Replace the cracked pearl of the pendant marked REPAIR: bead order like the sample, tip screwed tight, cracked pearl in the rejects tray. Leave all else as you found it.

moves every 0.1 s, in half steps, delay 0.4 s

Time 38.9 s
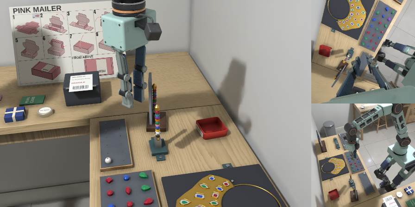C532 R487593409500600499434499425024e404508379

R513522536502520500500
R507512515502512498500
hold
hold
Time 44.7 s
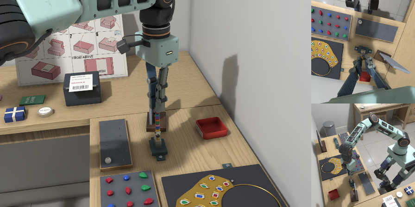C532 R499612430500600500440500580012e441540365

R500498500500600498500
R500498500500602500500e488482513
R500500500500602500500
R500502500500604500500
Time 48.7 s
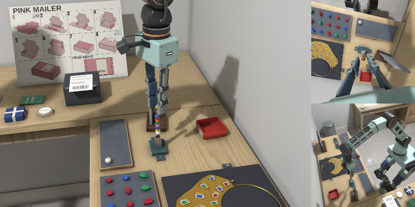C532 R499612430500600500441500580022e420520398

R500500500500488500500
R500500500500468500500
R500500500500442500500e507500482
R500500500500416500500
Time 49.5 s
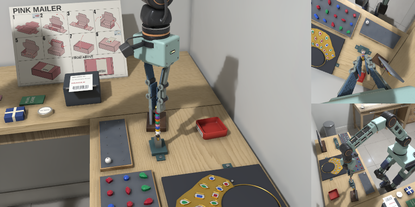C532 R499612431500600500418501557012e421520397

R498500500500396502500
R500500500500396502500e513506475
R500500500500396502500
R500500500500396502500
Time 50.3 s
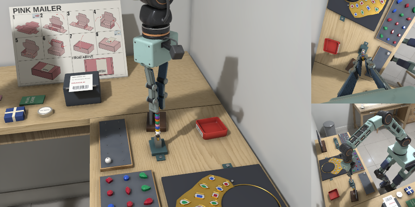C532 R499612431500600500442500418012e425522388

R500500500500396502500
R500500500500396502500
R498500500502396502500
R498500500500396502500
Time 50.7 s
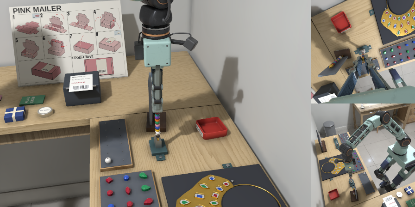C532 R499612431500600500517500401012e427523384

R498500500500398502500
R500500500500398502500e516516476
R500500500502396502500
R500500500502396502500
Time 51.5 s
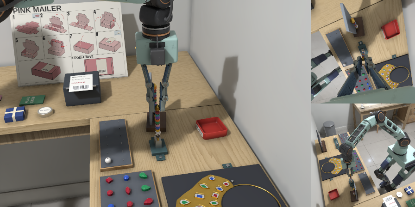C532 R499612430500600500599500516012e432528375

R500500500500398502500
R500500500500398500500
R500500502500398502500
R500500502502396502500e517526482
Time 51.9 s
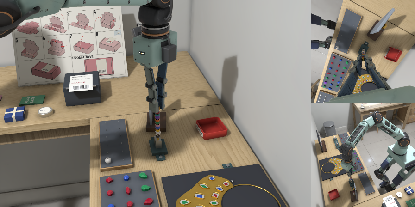C532 R499612431500600500557500582012e436532370

R500500500502408502500
R500500500502428500500
R500500502500458500500
R500500502500482500500
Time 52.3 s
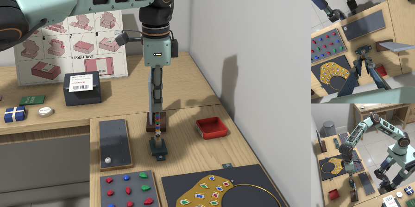C532 R499612431500600499483501599012e438536368

hold
hold
R500500500502522500518
R500500500500546500500
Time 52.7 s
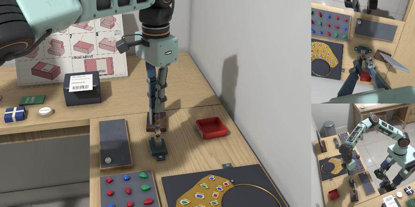C532 R499612431500600499441500581012e440540365

R500500498500572500500e493488506
R498500500500594500500
R500500498500602498500
R500500500500604498500
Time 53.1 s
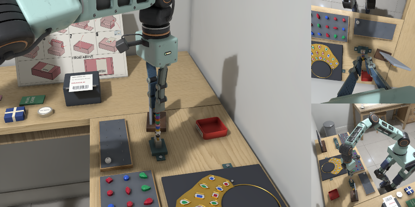C532 R499612431500600500450500587017e440539365

R500500500500602500500e489484515
R500500500500604500500
R500500500500604500500
R500498500498604500500
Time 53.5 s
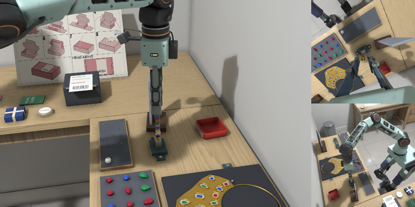C532 R499612431500600500517500599030e438535368

R502500500498604500500e489486518
R500500500500602498500
R500500498500602498500
R498500500500602500500
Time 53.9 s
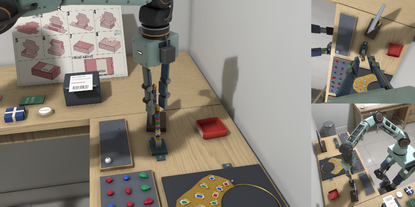C532 R499612431500600500582500557030e435531371

R500500500500602500500
R500500500500604500500e491490516
R500498500498602500500
R500500500498602500500
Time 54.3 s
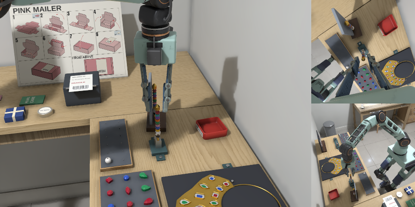C532 R499612431500600500598500482030e432527376

R500500500500602498500
R500500498500604498500
R500500498500604500500
R500500500500604500500e493496516
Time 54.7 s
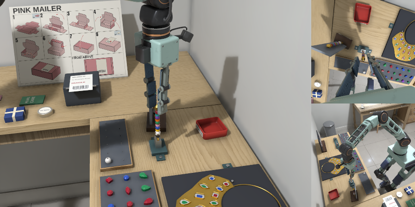C532 R499612431500600500557500418030e429525380

R500500500498604500500
R502500500498604500500
R500500502500604498500
R500500500500602498500
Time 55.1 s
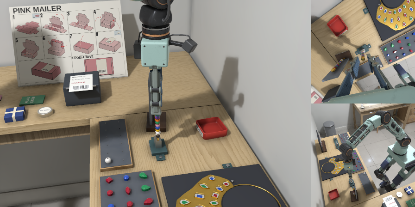C532 R499612431500600500492500400030e426522385

R500500498500604498500
R500500500498604500500e493498516
R500500500498604500500
R500500500500604500500
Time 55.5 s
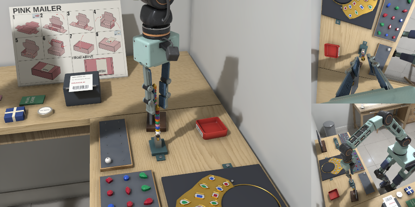C532 R499612431500600500424500435030e424521389

R500500500500602498500
R500500498498600498500
R500500500500582500500
R500500500500556500500
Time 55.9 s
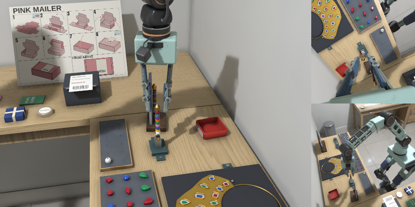C532 R499612431500600500402500518030e422521393

R500500500500530500500
hold
R500500500
hold
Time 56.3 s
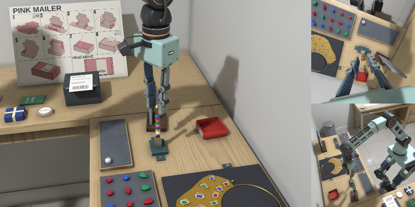C532 R499612431500600500434500575030e420520398

R500500500500500500470
hold
hold
hold
hold
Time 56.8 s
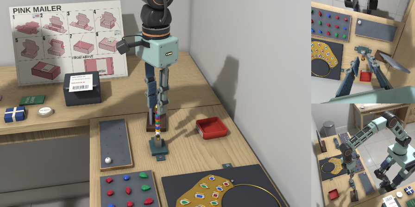C532 R499612431500600500441500581030e420520398

hold
R500500500500496500500
R500500500500478500500
R500500500500454500500
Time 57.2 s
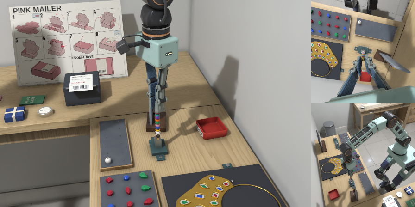C532 R499612431500600500441500581012e420520398

R500500500500428500500e508500480
R500500500500408500500
R500500500500400502500
R500500500500398502500
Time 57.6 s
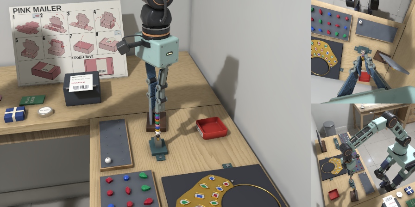C532 R499612431500600500436500576012e420520398

R500500500502396502500
R498500500502396502500
R498500500502396502500
R500500500500398502500e511506475
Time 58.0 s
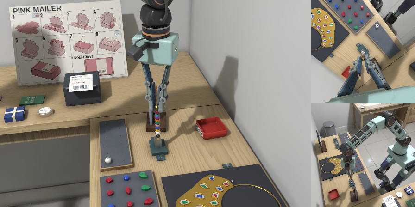C532 R499612431500600500403500522012e422520394

R500500500500398502500
R500500500500398502500
R500500500500396500500
R500500500502394500500
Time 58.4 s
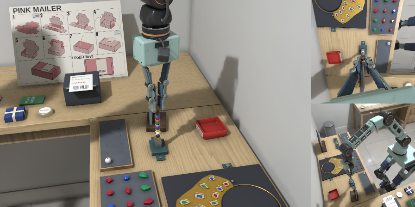C532 R499612431500600500416500446012e424521390

R500500500502396502500
R500500500500396502500e515514474
R500500500500396502500
R500500500500398502500
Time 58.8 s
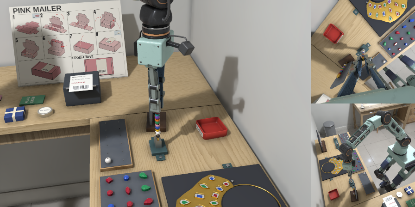C532 R499612431500600500477500403012e426522386

R498500500500398502500
R498500500502396502500
R498500500502396502500
R498500502500396502500e518518476
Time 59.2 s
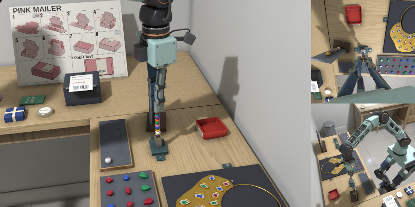C532 R499612431500600500554500416012e429524381

R498500502500398502500
R500500500500396502500
R500500500502398502500
R500500500502396502500
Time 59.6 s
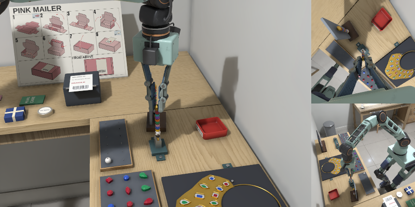C532 R499612430500600500598500479012e431527377

R500500500500396500500
R500500500500398500500e516522480
R500500502500396500500
R500500500502396502500
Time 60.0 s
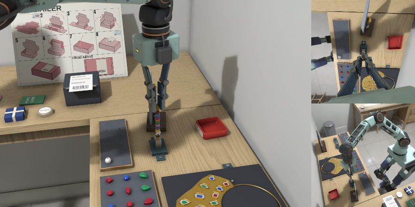C532 R499612431500600500585500553012e434530372

R500500500502396502500
R500500502502400500500
R500500502500420500500e512520487
R500500502500442500500
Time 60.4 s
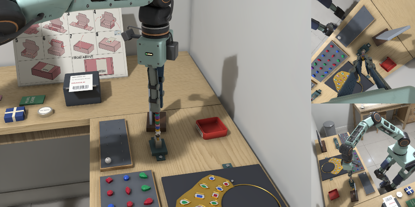C532 R499612431500600499522501598012e438535368

R500500500502468502500
hold
hold
hold
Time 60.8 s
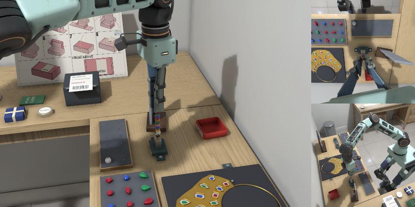C532 R499612431500600499453501588012e440539366

hold
R500500502500500500500
R498500502
hold
hold
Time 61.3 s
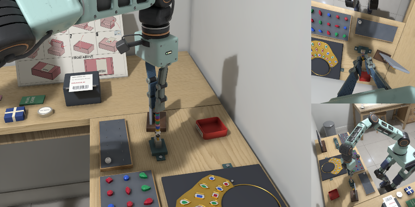C532 R499612431500600500441500581012e441540365

hold
R500500500500522502518
R500500500500548500500
R498500500500574500500
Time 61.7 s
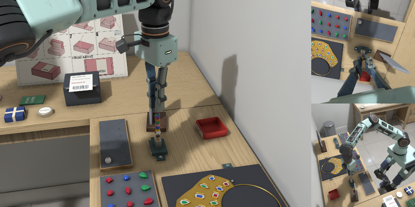C532 R499612431500600499441501580012e441540365

R498500500500592500500e489484508
R502500500500602500500
R502500498500604500500
R500498500500604498500
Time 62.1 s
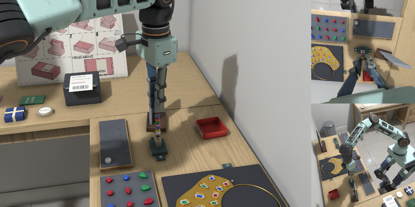C532 R499612431500600500456500590018e440539366

R498500500500604498500
R500500500500602500500e487484515
R500500498500604500500
R500500500500602500500
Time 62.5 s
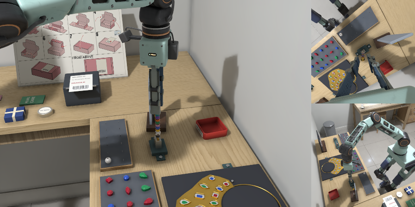C532 R499612431500600500527500596030e437534368

R500500500498604500500
R500500500498602500500e489488518
R500500500500602498500
R500500500500604498500
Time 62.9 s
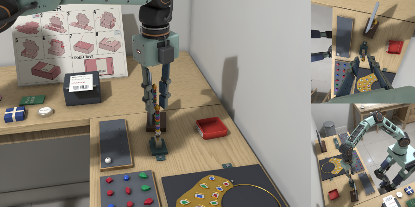C532 R499612431500600500587500549030e434530372

R500498500500602500500
R500500500500604500500
R500500498498602500500e491492516
R500500500498604500500
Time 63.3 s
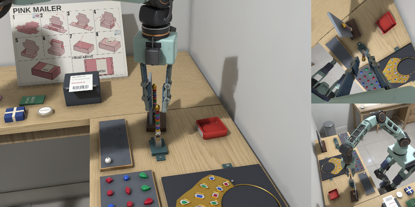C532 R499612431500600500596500472030e431526377

R502500500500604498500
R500500500500602498500
R498500500500602500500
R500500500500604500500
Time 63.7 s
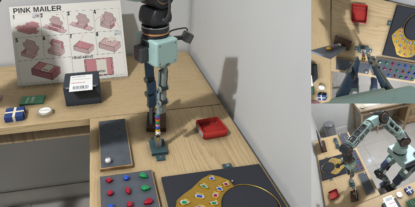C532 R498612431500600500549500413030e428524381

R500500500500604500500e491496516
R500500500498602500500
R500500500498604498500
R500498500500602498500
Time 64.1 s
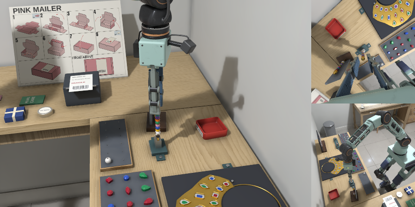C532 R499612431500600500473500404030e426522386

R500498500500602498500
R500500500500604500500e495498515
R500502500500604500500
R500500498498602500500
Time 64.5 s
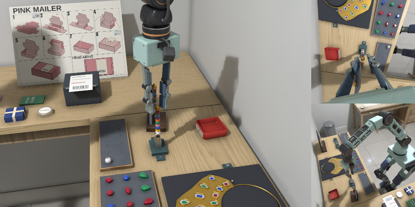C532 R499612431500600500412500452030e424521391

R500500500498598500500
R500500500500580498500
R500500498500560498500
R500498500500532500500
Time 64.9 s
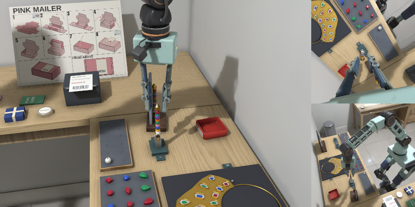C532 R499612431500600500404500528030e422520394

hold
hold
hold
R500500500500500500470
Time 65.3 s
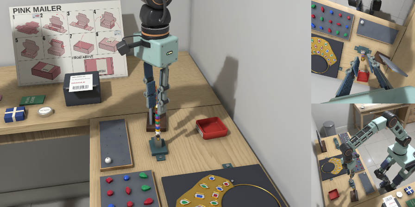C532 R498612431500600500434500575030e420520398

hold
hold
hold
hold
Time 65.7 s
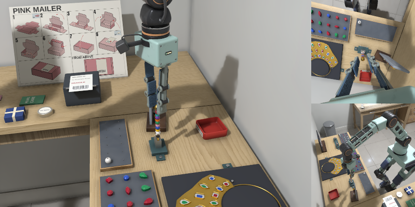C532 R499612431500600500441500581030e420520398

hold
R500500500500488500500
R500500500500466500500
R500500500500440500500
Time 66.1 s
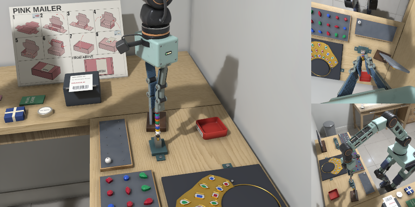C532 R499612431500600500441500581012e420520398

R500500500500416500500e510502480
R500500500500402500500
R500500500502398502500
R500500500502396502500
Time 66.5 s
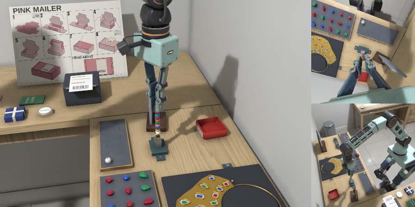C532 R499612431500600500427500569012e420520398

R500500500502396502500
R498500500500396500500
R498502500500396500500e512506477
R500500502500396502500
